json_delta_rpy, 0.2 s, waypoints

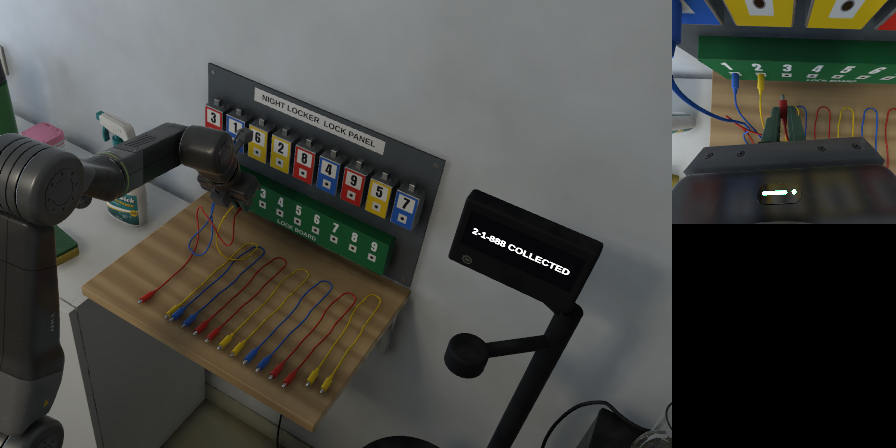R 618 -231 982, 45 -19 -87, -31 -95 5, 10. Base. Camera -433 -445 1858, 76 1 -65, 12 -99 12

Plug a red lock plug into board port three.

{"arm": {"position": {"x": 22.1, "y": -13.1, "z": -31.3}, "rotation": {"roll": 1.9, "pitch": -3.3, "yaw": -5.6}, "grip": 0.00}, "base": {"forward": 0.0, "left": -0.1, "turn_left": 0.0}}
